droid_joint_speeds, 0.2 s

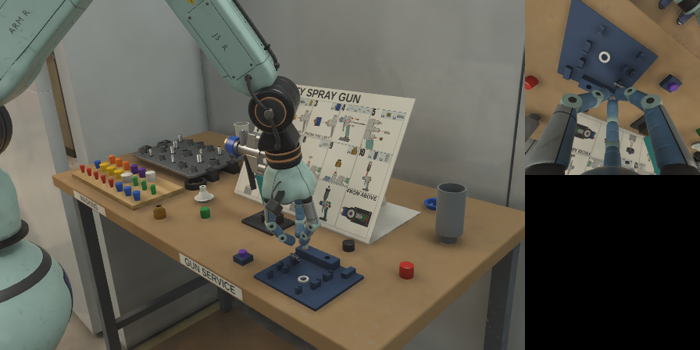R joints 36 32 110 23 27 -145, 393 -278 850, 14 0 -99, 0 100 0, 10, tips 0 -13 146, 11 7 147, -11 7 146. Torso joints 260. Base. Camera -167 -835 1268, 62 70 -35, 73 -68 -7

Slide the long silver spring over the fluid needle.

[-0.01, 0.00, 0.01, 0.01, -0.01, 0.00, 0.93, 0.000, 0.000, 0.000, 0.000, 0.000, 0.000, 0.000, 0.000, 0.000, 0.000, 0.000, 0.000, 0.00]
